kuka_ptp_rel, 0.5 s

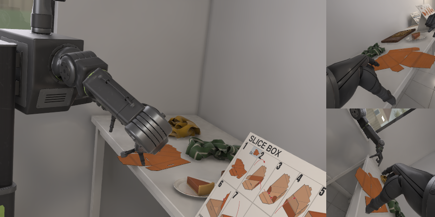R joints 7 74 -51 127 52 2 -20, 380 -151 939, 47 36 -81, 31 79 53, 61, tips 13 -11 103, 13 89 104, 6 37 63, -8 34 56, -18 33 50. L joints 23 32 -21 90 82 -65 -27, 518 143 929, -13 -45 -88, -70 67 -24, 61, tips 13 11 103, 13 -89 104, 6 -37 63, -9 -33 55, -18 -33 51. Torso joints 801. Base. Camera -618 -1321 1469, 66 71 -23, 74 -66 10

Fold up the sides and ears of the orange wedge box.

R: PTP_REL {A1 -0.18, A2 0.00, A3 0.15, A4 0.04, A5 0.00, A6 0.00, A7 -0.06}
R: GRIP(61.1)
L: PTP_REL {A1 21.74, A2 -8.21, A3 -28.82, A4 -9.23, A5 -1.79, A6 4.60, A7 -10.36}
L: GRIP(61.1)
